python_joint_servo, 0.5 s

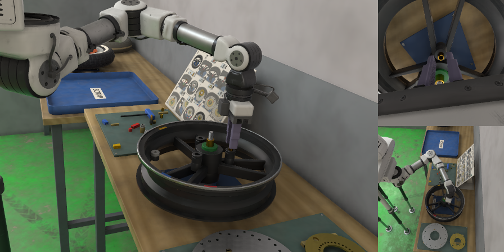R joints -45 103 93 109 79 83 -49, 709 -76 138, 0 0 -100, -23 -97 0, 22. Torso joints 649. Base. Camera 249 -801 541, 38 83 -40, 92 -38 8
arm.servo_j([-0.789, 1.799, 1.631, 1.897, 1.371, 1.445, -0.852])
arm.gripper.move(0.022)
torso.move(0.649)
base.move(0.000, 0.000, 0.000)

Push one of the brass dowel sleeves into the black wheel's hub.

arm.servo_j([-0.790, 1.804, 1.624, 1.896, 1.364, 1.450, -0.850])
arm.gripper.move(0.000)
